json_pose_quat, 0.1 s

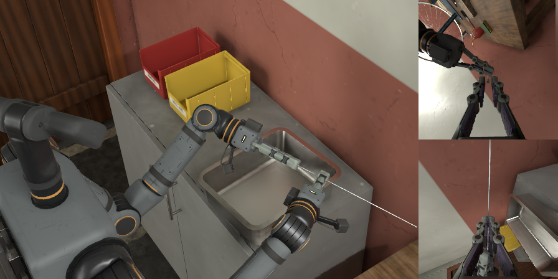R 638 -78 265, 80 54 -25, -35 9 -93, 0. L 601 -9 285, 48 -84 -26, 54 52 -67, 13. Camera -61 -872 1382, 34 65 -68, 85 -52 -8
{"right": {"position": [0.638, -0.078, 0.265], "rotation": [0.573, -0.641, 0.464, -0.212], "gripper": 0.000}, "left": {"position": [0.601, -0.009, 0.285], "rotation": [0.373, 0.113, 0.786, -0.479], "gripper": 0.013}}

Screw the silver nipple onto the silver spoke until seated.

{"right": {"rotation": [0.573, -0.642, 0.464, -0.213]}, "left": {"position": [0.601, -0.010, 0.285], "rotation": [0.225, -0.113, 0.784, -0.567]}}
